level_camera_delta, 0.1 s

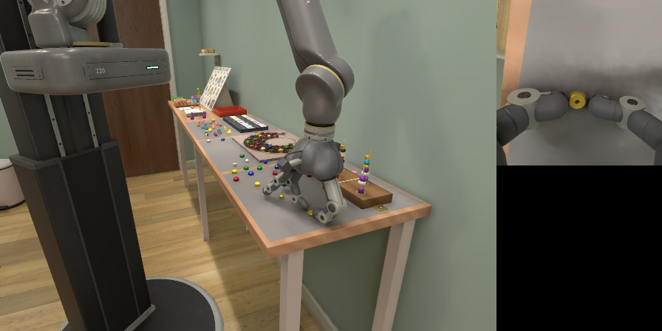R 130 330 551, -3 100 5, -56 -6 83, 17, tips 0 -22 158, 30 120 161, 0 19 160, -30 125 157. Base. Camera 1138, -1 36 93, 100 3 0

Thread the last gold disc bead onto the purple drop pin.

R500502501500500500494t500503499i500504496m500495500r500501500 B500500500
